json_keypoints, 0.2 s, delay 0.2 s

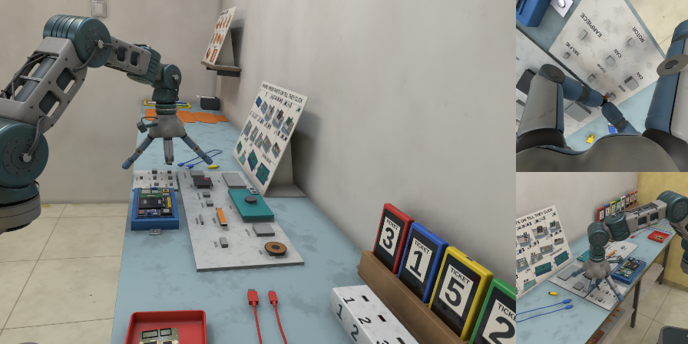R 606 121 37, 5 -7 -100, 35 93 -5, 6, tips 0 -12 127, 121 0 141, 0 13 128, -121 0 141. Camera 177 -834 389, 60 74 -31, 80 -60 11
{"arm": {"points": [599.6, 129.6, 156.3, 601.4, 109.0, 37.4, 610.4, 133.1, 36.2], "thumb": [0.0, -11.9, 127.5], "index": [120.6, 0.0, 141.3], "middle": [0.0, 12.8, 127.9], "ring": [-120.7, 0.0, 141.2]}}

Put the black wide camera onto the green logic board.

{"arm": {"points": [549.7, 30.9, 159.7, 551.2, 11.5, 40.7, 559.4, 32.9, 39.5], "thumb": [0.0, -10.9, 126.2], "index": [120.2, 0.0, 141.8], "middle": [0.0, 11.5, 126.3], "ring": [-119.9, 0.0, 142.0]}}
